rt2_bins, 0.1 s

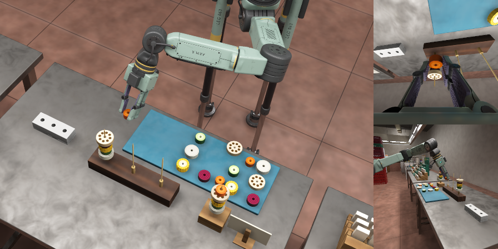R 732 -334 195, 45 -20 -87, 41 91 0, 30. Base. Camera 1695 -49 1457, -60 -6 -80, -20 98 8

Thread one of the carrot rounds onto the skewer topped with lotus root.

0 141 121 138 128 128 128 199 128 128 128
